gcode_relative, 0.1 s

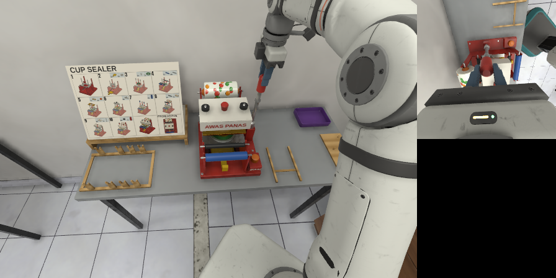R 517 363 351, 0 1 -100, -77 -64 -1, 29. Base. Head 36 53. Camera -17 194 735, 48 35 -80, 59 -81 0

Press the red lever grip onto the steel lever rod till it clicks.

G91 G1 X-0.1 Y0.0 Z-2.7 A-0.1 B0.1 C0.0 S16.1
